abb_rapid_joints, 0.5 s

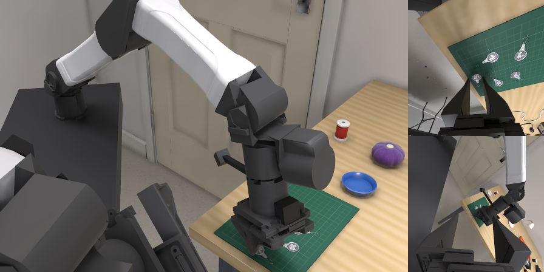R joints -29 -36 145 72 29 47, 211 -195 221, 41 77 -49, 81 -6 58, 75. L joints 50 56 58 51 86 -15, 387 -92 18, 11 -25 -96, 91 41 0, 28. Camera 236 -559 557, 11 82 -56, 99 -14 0
T_ROB_R: MoveAbsJ [-28.8,-36.5,145.5,72.1,29.2,46.9], vmax, fine, tool0;
T_ROB_R: g_MoveTo 75.0;
T_ROB_L: MoveAbsJ [50.1,55.8,57.9,50.9,85.7,-15.3], vmax, fine, tool0;
T_ROB_L: g_MoveTo 28.0;

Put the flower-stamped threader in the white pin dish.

T_ROB_L: MoveAbsJ [49.9,56.1,57.7,50.8,85.6,-15.3], vmax, fine, tool0;
T_ROB_L: g_MoveTo 22.0;
